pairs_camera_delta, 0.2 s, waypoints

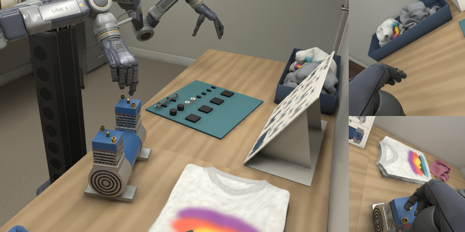R -135 -80 995, -5 87 48, 63 40 -67, 17, tips 15 25 124, 15 70 126, 6 44 72, -10 41 64, -22 40 58. L 149 -369 1605, -5 87 49, -99 -11 11, 96, tips 15 12 123, 21 -106 124, 4 -106 125, -13 -107 122, -28 -104 102. Base. Camera 1425, 5 -87 -49

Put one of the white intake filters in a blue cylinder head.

R: position x=+26 y=-28 z=+27 rotation rx=+0.2 ry=-3.5 rz=-1.9 grip=-1 thumb thumb_x=+0 thumb_y=+1 thumb_z=+0 index index_x=+0 index_y=-2 index_z=+0 middle middle_x=+0 middle_y=+0 middle_z=+2 ring ring_x=+0 ring_y=+0 ring_z=+2 little little_x=+0 little_y=+0 little_z=+0 | L: position x=+0 y=+0 z=+0 rotation rx=-0.1 ry=+0.0 rz=+0.0 | base forward=+0 left=+0 turn_left=+0.0
